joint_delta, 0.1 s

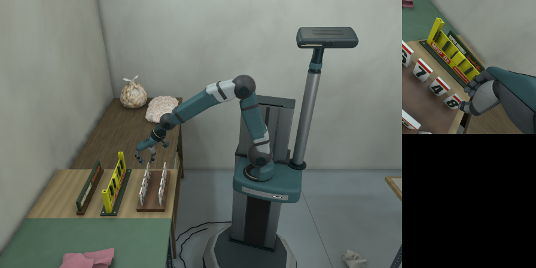R joints 75 10 114 19 -6, 205 -503 957, -6 -2 -100, 33 -94 0, 24, tips 15 28 124, 21 66 126, 4 66 125. Torso joints 519. Base. Camera 1218 105 1803, -81 -27 -52, -31 95 -1

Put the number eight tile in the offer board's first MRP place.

R500500503496500501t500500500i500500500m500500500 B500500500
